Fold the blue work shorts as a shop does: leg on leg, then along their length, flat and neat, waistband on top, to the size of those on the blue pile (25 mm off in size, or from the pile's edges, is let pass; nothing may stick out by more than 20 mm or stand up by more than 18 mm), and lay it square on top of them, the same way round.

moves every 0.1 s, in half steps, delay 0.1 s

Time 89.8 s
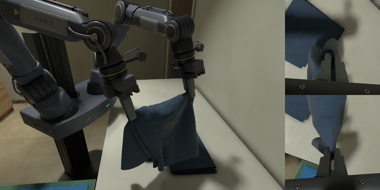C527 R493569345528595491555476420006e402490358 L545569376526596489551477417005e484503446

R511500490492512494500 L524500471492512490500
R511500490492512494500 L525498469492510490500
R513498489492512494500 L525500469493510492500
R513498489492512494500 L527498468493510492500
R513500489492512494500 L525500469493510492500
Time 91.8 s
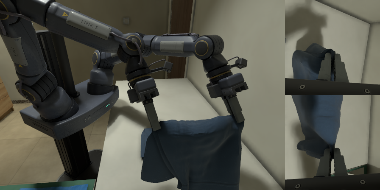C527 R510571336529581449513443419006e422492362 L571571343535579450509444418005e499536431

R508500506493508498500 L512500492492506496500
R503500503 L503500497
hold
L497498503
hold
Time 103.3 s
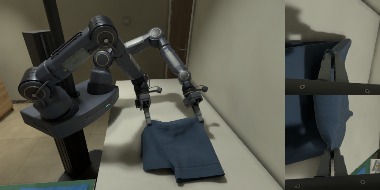C527 R507617400519566427507425434006e465517406 L568617405522565428505425434005e520536503

R494512515496500501500 L496512514496502501500
R497512516 L496512514
R497512516497502499500 L497514516496500499500
R496512514497502499500 L496512514
R496512514496502499500 L496512514496502501500
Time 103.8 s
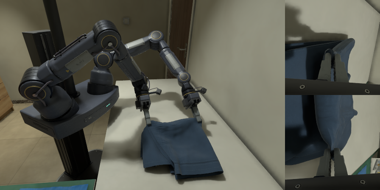C527 R507621404519564426506424436006e466521410 L568621408521563425505423436005e520542509

R494514515 L496512514
R494514515498500501500 L496514514498502501500
R496512514498500501500 L496512514497500499500
R496512514496502501500 L496512514496502499500
R496514514 L497512516496502501500
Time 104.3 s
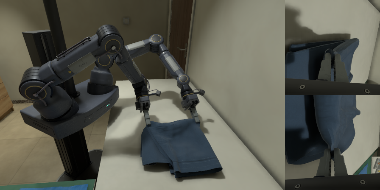C527 R507624408518563424506422437006e468525414 L567624412519562424505422437005e520546512

R496514514497500499500 L499512515
R496514514497500499500 L498512513498502501500
R496512514496500499500 L496512512496502501500
R496512514 L497514516
R496512514498500501500 L496512514496500501500
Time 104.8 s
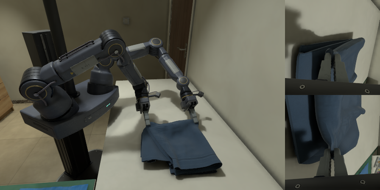C527 R507628411518560422506420440006e469530419 L567628415517560422505420440005e520552517

R496514514498502501500 L496512514496502499500
R496516514 L496514514
R496514514497500499500 L496514514498502501500
R496514512496500499500 L496512512498502501500
R496512512 L497512511498502501500
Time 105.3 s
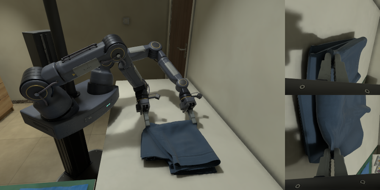C527 R506632415517559421506419441006e470534423 L567632419516558420504419442005e519558521

R497510509 L497510509498500501500
R496506508 L498506507498500501500
L497502503
hold
hold
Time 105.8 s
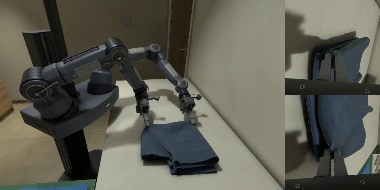C527 R506634417517557420506418443006e470538425 L567634421515557419505418443005e518562524

L498498501
R498498501500500500518 L498498501500500500519
hold
R496498499
L496498499
R496498499 L496496499
R496498499 L494496500
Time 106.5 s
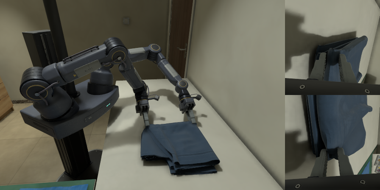C527 R506634417517557420506418443024e470537425 L566635421515557419505418443024e518562524

R494496500 L496496499502502499500
L496496499
hold
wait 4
R495498497 L497498497
hold
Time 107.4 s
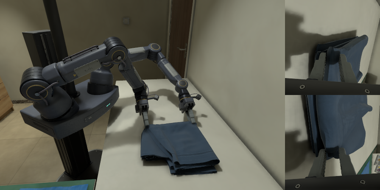C527 R505634417517557420506418443024e470537425 L566634422514557419504418443024e518561524

hold
hold
R497500503 L497496505
R497498509 L495496510
R497498516 L495496516
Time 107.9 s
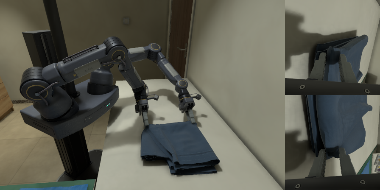C527 R505634418517557420506418443024e469537426 L566634422514557419504418442024e517561524

R496496520 L494494521
R497494522 L497492522
R497492522497498499500 L497492522
R496490520 L496490520
R496490520500500500500 L494488519499500498500
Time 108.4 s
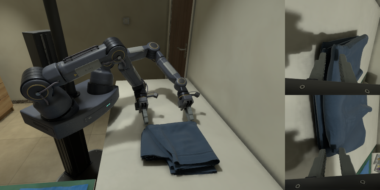C527 R505633423518556419506417444024e468538430 L565633428514557419504418443024e515559528

R497488518 L495488518
R497490516e500502500 L497490516
R496488514502500499500 L496488514503500501500
R497488511506500500500 L496486512504500501500
R497486511508500499500 L497484511508500499500
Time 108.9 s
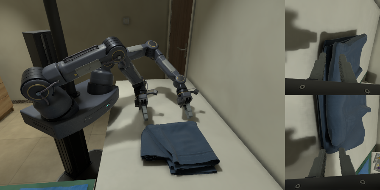C527 R504630428517558421506419442024e468537430 L565630432514558420504419442024e513556531

R497486511509500501500 L497484511509500501500
R496484512509500501500 L497482511509500501500
R497480509509500501500 L495480510509500501500
R495478510509500501500 L495478510511500501500
R496476508511500501500 L497476509511500501500
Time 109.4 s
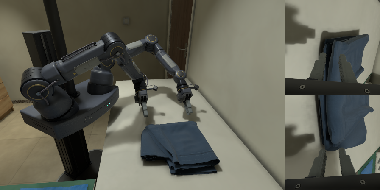C527 R504626430517564425507423436024e467533428 L565626435514564425505423436024e513548530

R498476507511500501500 L498476507509500501500
R497478505509500501500 L497476505508500499500
R497482503506500500500 L497480503506500500500
R496484501504500501500 L496484501506500500500
hold
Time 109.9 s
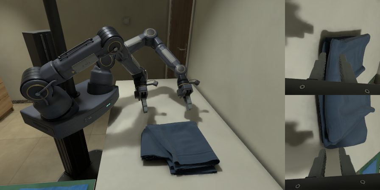C527 R504621432517570430508429430024e466526423 L565621437514570430505429430024e512537526

hold
L498498501
R498498501
R497498499
R494492494504500499500
R491484484508500499500
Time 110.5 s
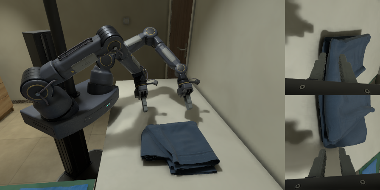C527 R504620432516570431508429430024e465525422 L565620437514570430505429430024e512536526

R486474475514500498500
R481470468516500499500
R480466464518500498500
R479466463521500499500
R481466460521500499500e476454421
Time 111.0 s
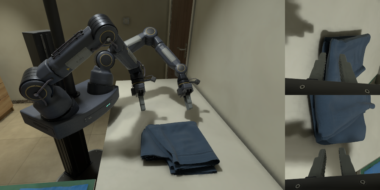C527 R500614425518578441507439421024e462516412 L565620437514570430505429430024e512536526

R480470458521500499500e474460422
R482474458520500498500e471464423 Le501510504
R481476456520502498500
R483480455520500498500
R485484454518500498500
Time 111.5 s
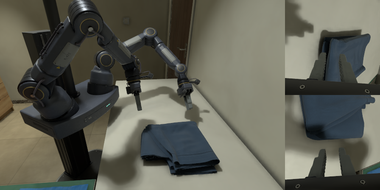C527 R496606413519588458506456411024e452503388 L565620437514570430505429430024e511537527

R486488456518500498500
R485488454518500498500
R484488452518498496500
R486490450518498496500
R486490450518500496500
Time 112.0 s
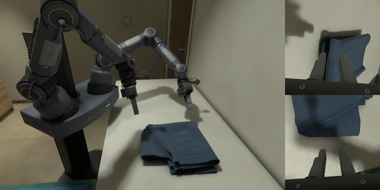C527 R493604403522593471506469405024e443498376 L565620437514570430505429430024e511537527

R488490449518500496500
R488490449518498496500
R487492447520498496500
R489492447520500496500
R488494445518500498500
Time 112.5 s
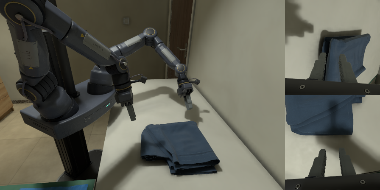C527 R490602390525596487506485401024e429495363 L565620437514570430505429430024e511537527

R490496449516498499500
R490496451516498497500
R493496458513500496500
R494498470510500497500
R497500484
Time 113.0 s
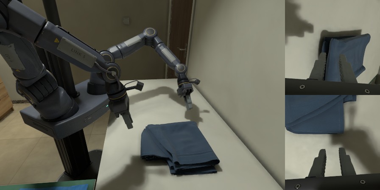C527 R488601378528596500507498400024e416495353 L565620437514570430505429430024e511537527

R498500492
hold
hold
R511500496501500502491
R527500491501500504500
R543504484500500506500e539528479
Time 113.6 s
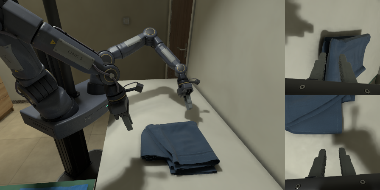C527 R489601376527596502507500400024e417497351 L564620437514570430505429430024e511537527

R552506479498500507500
R560512476499500509500
R560514478501500508500
R558518479501500508500
R557520481499500509500
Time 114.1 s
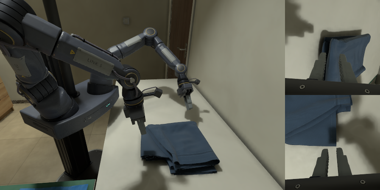C527 R504604370520598502507501400015e430507347 L565620437514570430505429430024e511537527

R553524483499500509500
R551526483498500507500
R548528486498500507500
R546530487499500509500
R543532490499500509500
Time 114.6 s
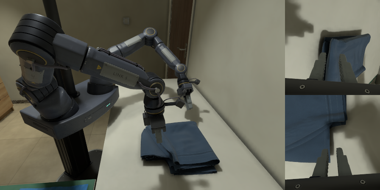C527 R518611366512599501507500400015e445518347 L565620437514570430505429430024e511537527

R541534491501500508500
R540536493501500508500
R536536494498500507500
R532540496498500507500e543556515
R528544495498500507500e539558515
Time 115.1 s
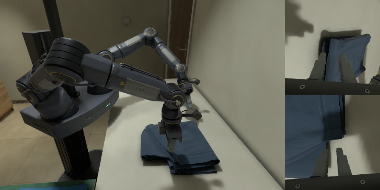C527 R528620364504600501507500400015e457531351 L565620437514570430505429430024e511537527

R520540498500500506500
R513530500
R506514498
L497498499
R497498499
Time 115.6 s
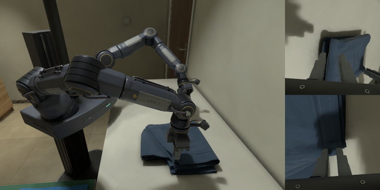C527 R533628363500600501507501400015e461538353 L565620437514570430505429430024e511537527

hold
hold
R497502499
R496506499
R496510499
R496510499
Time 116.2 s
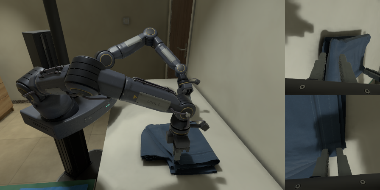C527 R533630363500600501507501400015e461539353 L565620437514570430505429430024e511537527

R496510499
R493510498498500501500
R493510498
R496510499
R496512499
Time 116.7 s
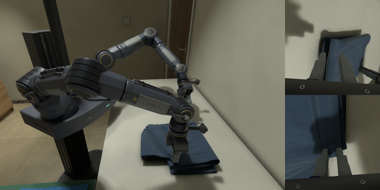C527 R532633363500600500507500400015e462540353 L565620437514570430505429430024e511537527

R496512499
R495510497
R495508497
R496508499
R496508499
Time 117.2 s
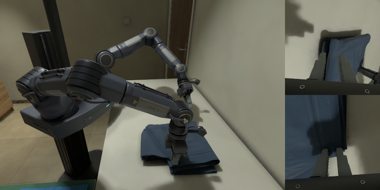C527 R531635363499600500507500400015e462541353 L565620437514570430505429430024e511537527

hold
hold
R498498501
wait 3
R497500499
R497502499
R497504499
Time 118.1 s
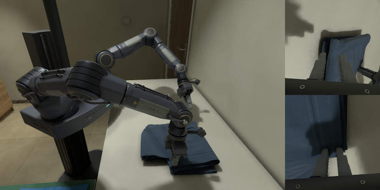C527 R531636363500600500507500400015e462542353 L565620437514570430505429430024e511537527

R497506499
R497506499
hold
hold
R497502499
R498504501
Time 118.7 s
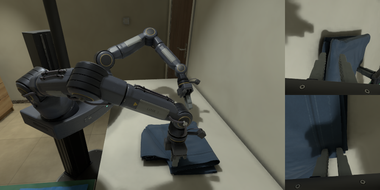C527 R531637363500600500507500400015e462542353 L565620437514570430505429430024e511537527

hold
R497502499
R496504499
hold
hold
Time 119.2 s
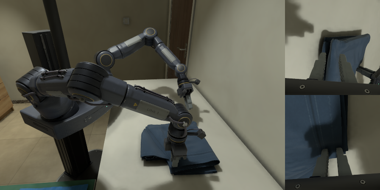C527 R531638363500600500507500400015e462543353 L565620437514570430505429430024e511537527

R497502499
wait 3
R497504499
hold
R496506499
hold
hold
R497506499
hold
hold
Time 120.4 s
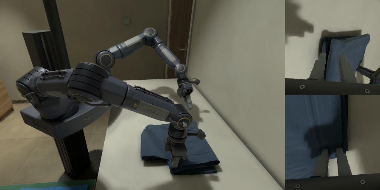C527 R531639363500600500507500400015e463543353 L565620437514570430505429430024e511537527

hold
hold
R496506499
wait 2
R497492499
R495484497
R495470497
R494460500
R494454500499500498500
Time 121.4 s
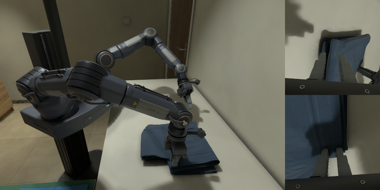C527 R531635363500600500507500400015e461540352 L565620437514570430505429430024e511537527

R492462501501498496500
R488468502502500493500
R483472506501500491500
R477474507501500489500
R471476509501500489500
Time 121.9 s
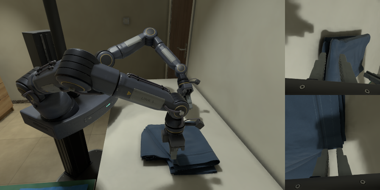C527 R528626364505600500508500400015e456531350 L565620437514570430505429430024e511537527

R464478512501500491500
R459480516501500491500
R454482519501500489500
R450484521501500489500e461462490
R446488522501500491500
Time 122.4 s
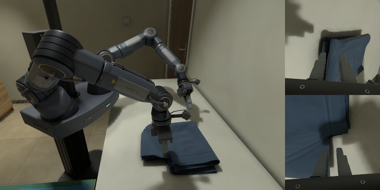C527 R519621368514599501507499400015e446519348 L565620437514570430505429430024e511537527

R446492522501500491500
R453494517502500493500
R466496513501500496500
R479498507501500497500
hold
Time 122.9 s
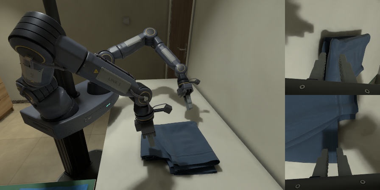C527 R508620372520598501507500400015e440513348 L565620437514570430505429430024e511537527

hold
hold
L497494499502504499526
L495492497506510498500
L494488496510518497500
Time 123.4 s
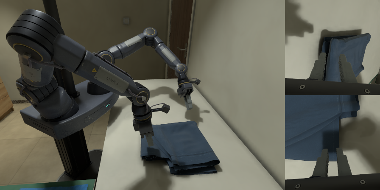C527 R508620373521598502507500400015e439513348 L565620436513571431503430429024e512537526

L492486494512524498500
L491484492514526498500
L489486493514528498500
L489488491514528498500
L489490491514528498500
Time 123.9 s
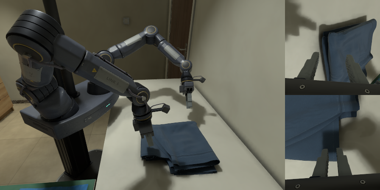C527 R508620373521598502507500400015e439513348 L563617435498579438484439422050e514533519

L487490492515528495500
L487492494513528496500
L487492492514528498500
L487496492514528498500
L486494490516528497500
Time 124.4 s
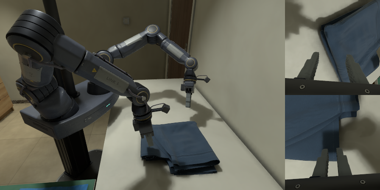C527 R508620373521598502507500400015e439513348 L560615433487586451462450422050e516532511

L487496492516528497500
L486496490514528498500
L487498492513528496500
L487500492513526496500
L486500490513528494500
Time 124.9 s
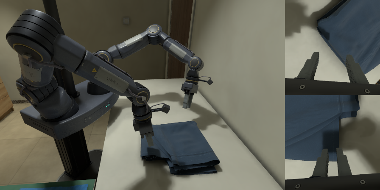C527 R508620373521598502507500400015e439513348 L557615431480591465444460428050e518531504

L486502490511528490500
L486502490509528489500
L486504488509528489500e504502480
L485506486507528489500
L485508486506526487500
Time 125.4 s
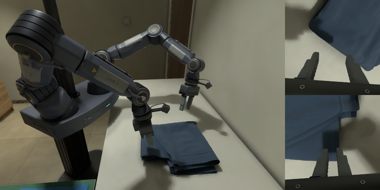C527 R508620373521598502507500400015e439512348 L554616428481596478424471441050e519530497

L483508487508528487500
L483510487508528487500
L482512485506528487500
L480514483506528487500
L480516483509528489500
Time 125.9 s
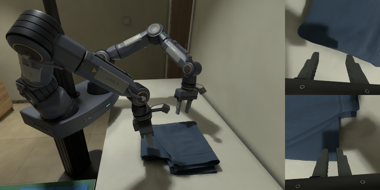C527 R508620373521598502507500400015e439512348 L550619424488599489408485463050e519528491

L480518483509528489500
L480518483509528489500
L478518484506526487500
L480518483506524487500
L484514489505520490500
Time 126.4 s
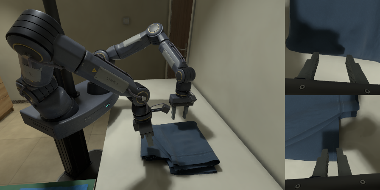C527 R508620373521598502507500400015e439512348 L545624420496600497401496484050e518528485

L489510491504516494500
L492504496
hold
L498498501
hold
L498500501
